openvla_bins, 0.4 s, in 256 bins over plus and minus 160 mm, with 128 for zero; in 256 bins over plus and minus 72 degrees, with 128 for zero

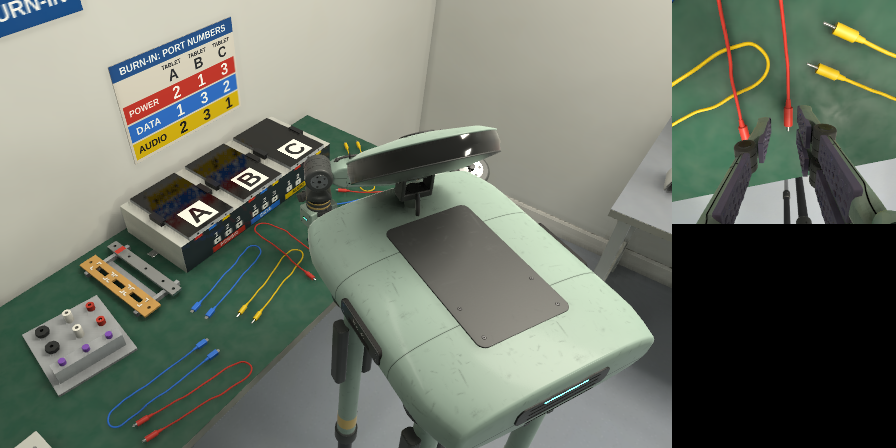R -46 58 1512, -1 74 67, 79 -40 45, 26. Base. Camera 1125, 1 -74 -67

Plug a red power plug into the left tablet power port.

131 147 150 128 125 127 56 128 128 128
